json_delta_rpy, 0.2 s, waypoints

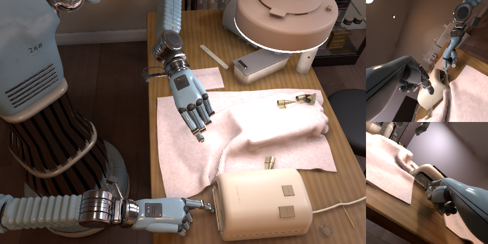R 648 25 6, 15 15 -98, 70 68 21, 0, tips 34 119 86, 32 163 129, 6 62 69, -9 58 63, -21 58 56. L 557 188 144, 46 6 -88, -72 61 -34, 13, tips 17 -63 127, 17 -114 127, 7 -70 82, -9 -63 72, -20 -60 62. Camera 832 -202 813, -39 46 -80, 76 64 0

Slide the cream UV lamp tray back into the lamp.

{"right": {"position": {"x": 1.5, "y": 1.1, "z": -0.4}, "rotation": {"roll": -0.2, "pitch": 0.0, "yaw": 0.3}, "thumb": {"thumb_x": 0.5, "thumb_y": 0.6, "thumb_z": -0.7}, "index": {"index_x": 0.3, "index_y": 6.7, "index_z": -3.4}, "middle": {"middle_x": 0.1, "middle_y": 0.5, "middle_z": 0.0}, "ring": {"ring_x": -0.4, "ring_y": 0.5, "ring_z": -0.5}, "little": {"little_x": 0.7, "little_y": 0.0, "little_z": 0.2}}, "left": {"position": {"x": 0.3, "y": 0.0, "z": -1.2}, "grip": 0.11, "thumb": {"thumb_x": -0.9, "thumb_y": -0.9, "thumb_z": 0.0}, "index": {"index_x": 0.0, "index_y": 0.1, "index_z": 0.1}, "middle": {"middle_x": 0.3, "middle_y": 1.2, "middle_z": -0.2}, "ring": {"ring_x": -0.1, "ring_y": 0.0, "ring_z": -0.2}, "little": {"little_x": 0.7, "little_y": -0.1, "little_z": 0.2}}}
